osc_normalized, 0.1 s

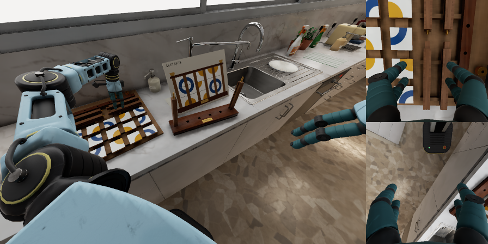R 380 -157 1243, 0 0 -100, 0 100 0, 112, tips 19 -66 131, 19 66 131, -19 66 131, -19 -66 131. L 393 654 1011, -20 10 -97, 43 90 0, 76, tips 19 45 131, 19 -47 132, -19 -47 132, -19 47 132. Base. Head 32 49. Camera 120 43 1467, 56 34 -75, 52 -85 0

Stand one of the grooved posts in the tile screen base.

[0.000, 0.000, 0.000, 0.000, 0.000, 0.000, -1.00, 0.000, 0.000, 0.000, 0.000, 0.000, 0.000, 0.000, 0.000, 0.000, 0.000, 0.000, 0.000, 0.000, 0.000, 0.000, 0.000, 0.000, 0.000, -0.01, 0.000, -0.023, 0.000, 0.000, 0.021, 0.000, 0.000, 0.021, 0.000, 0.000, -0.021, 0.000, 0.000, 0.000, 0.000, 0.000, 0.000]
